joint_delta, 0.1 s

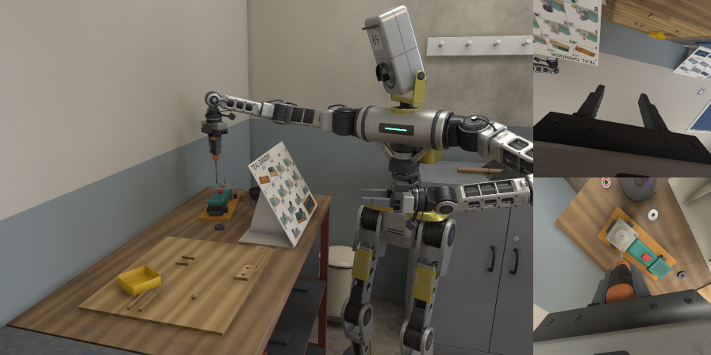R joints 89 96 -73 61 -98 104 148, 254 -700 225, -1 0 -100, 7 100 0, 29. L joints 61 63 -90 128 -86 -15 150, 409 46 216, 50 -87 0, 87 50 0, 60. Torso joints 467. Base. Camera 1433 539 584, -74 -61 -27, -63 77 -1

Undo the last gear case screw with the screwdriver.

R494498505501501501615471 L500500500500499500500500 B500500500
